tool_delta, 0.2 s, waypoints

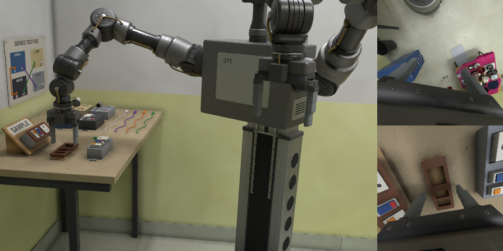R -458 473 1515, 0 100 0, 99 0 -10, 76. L 208 199 872, 0 100 0, 77 0 -64, 110. Base. Camera 523, 1 25 97, 100 -3 0

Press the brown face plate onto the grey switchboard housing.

R500501522500500500500 L500500500 B500500500
